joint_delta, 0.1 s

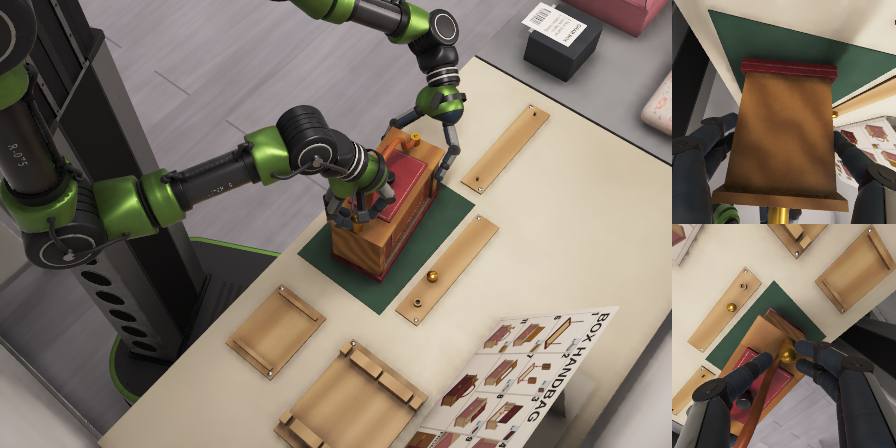R joints -35 -12 107 -9 -56 -166, 395 -17 973, 0 0 -100, -92 -40 0, 24, tips 0 -21 146, 12 20 146, -12 20 147. L joints 23 14 42 69 -72 126, 453 179 872, -26 -77 -59, 95 -33 0, 95, tips 0 57 145, 12 -55 147, -12 -55 147. Torso joints 836. Base. Camera 551 -637 2039, -15 48 -86, 97 24 -4

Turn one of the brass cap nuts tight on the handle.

R502499487502516499501t500500500i500500500m500500500 L500499501500500500485t500496501i500504500m500503500 B500500500
